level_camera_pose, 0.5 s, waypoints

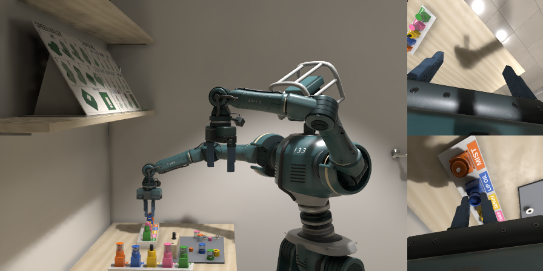R -252 528 2177, 0 100 -1, 99 0 -15, 21. L 52 196 1434, 0 100 0, 48 0 -88, 110. Base. Camera 1485, 0 7 100, 100 0 0
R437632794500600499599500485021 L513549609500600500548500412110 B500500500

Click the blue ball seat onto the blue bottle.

R437632794501600501599499485000
